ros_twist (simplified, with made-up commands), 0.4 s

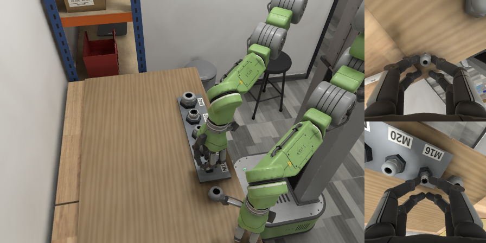R 525 261 71, 14 7 -99, -39 92 0, 14, tips 18 -16 147, 18 14 147, -18 8 144, -18 -7 144. L 460 479 28, 0 0 -100, -55 -83 0, 18, tips 19 17 147, 18 -18 147, -18 -15 147, -18 15 147. Base. Camera 709 789 832, -14 -68 -72, -98 19 1

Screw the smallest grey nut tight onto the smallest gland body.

right_twist: {linear: {x: 0.000, y: 0.001, z: 0.015}, angular: {x: 0.00, y: 0.00, z: 0.00}}
right_gripper: {position: 0.023}
right_thumb: {thumb_x: 0.000, thumb_y: -0.009, thumb_z: 0.000}
right_index: {index_x: 0.000, index_y: 0.015, index_z: -0.002}
right_middle: {middle_x: 0.000, middle_y: 0.019, middle_z: 0.003}
right_ring: {ring_x: 0.000, ring_y: -0.021, ring_z: 0.003}
left_twist: {linear: {x: 0.000, y: 0.000, z: 0.000}, angular: {x: 0.00, y: 0.00, z: 0.00}}
left_gripper: {position: 0.003}
left_thumb: {thumb_x: 0.000, thumb_y: -0.004, thumb_z: -0.007}
left_index: {index_x: 0.000, index_y: 0.019, index_z: -0.012}
left_middle: {middle_x: 0.000, middle_y: 0.014, middle_z: -0.013}
left_ring: {ring_x: 0.000, ring_y: -0.014, ring_z: -0.013}
cmd_vel: {linear: {x: 0.000, y: 0.000}, angular: {z: 0.000}}
